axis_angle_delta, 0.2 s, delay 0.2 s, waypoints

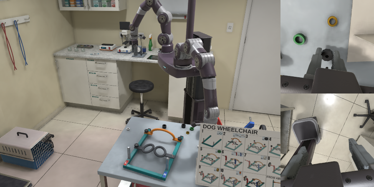R 278 -385 335, 0 0 -100, 0 -100 0, 94. L 73 631 51, 0 0 -100, 65 76 0, 26. Base. Camera 653 1548 898, -19 -88 -44, -97 22 -2

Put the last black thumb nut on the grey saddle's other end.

right position: 0.1 -0.1 0.0; rotation: 1.00 0.07 -0.01 0.1
left position: 3.2 -0.9 2.2; rotation: -0.04 0.02 1.00 11.5; gripper: 0.1
base: 0.0 0.0 0.0
